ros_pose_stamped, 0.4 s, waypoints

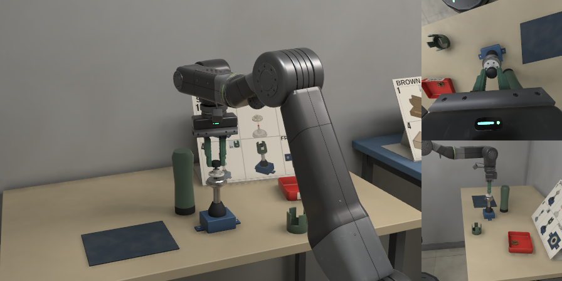R 268 -562 184, -1 0 -100, 100 8 -1, 24. Base. Camera 396 753 645, -8 -95 -29, -99 10 -3
pose: {position: {x: 0.2683, y: -0.5616, z: 0.1840}, orientation: {x: -0.679, y: -0.734, z: 0.002, w: 0.002}}
gripper: {position: 0.0237}
base: {forward: 0.0000, left: 0.0000, turn_left: 0.000}

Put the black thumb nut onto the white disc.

pose: {position: {x: 0.2681, y: -0.5611, z: 0.1786}, orientation: {x: -0.740, y: -0.673, z: -0.001, w: -0.001}}
gripper: {position: 0.0003}
base: {forward: -0.0001, left: 0.0002, turn_left: 0.000}
